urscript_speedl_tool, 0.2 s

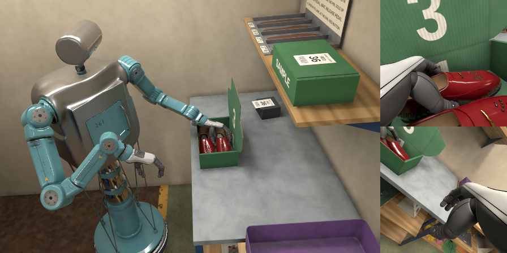R -226 857 855, 11 99 -1, 99 -11 -2, 51, tips 15 13 124, 21 80 125, 4 80 125. L 85 1018 1218, 26 84 -48, -97 21 -15, 62, tips 15 -9 125, 21 -86 125, 4 -85 125. Base. Camera 1901, -5 60 80, 100 8 0

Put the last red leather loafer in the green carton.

speedl(in_tool([0.000, 0.000, 0.000, 0.00, 0.00, 0.00]), a=5) # right
rq_move(119) # right
set_thumb([0.000, 0.000, 0.000]) # right
set_index([0.000, 0.000, 0.000]) # right
set_middle([0.000, 0.000, 0.000]) # right
speedl(in_tool([0.000, 0.000, 0.000, 0.00, 0.00, 0.00]), a=5) # left
rq_move(137) # left
set_thumb([0.000, -0.037, -0.005]) # left
set_index([0.000, 0.031, 0.000]) # left
set_middle([0.000, 0.018, 0.000]) # left
set_base([0.000, 0.000, 0.00])
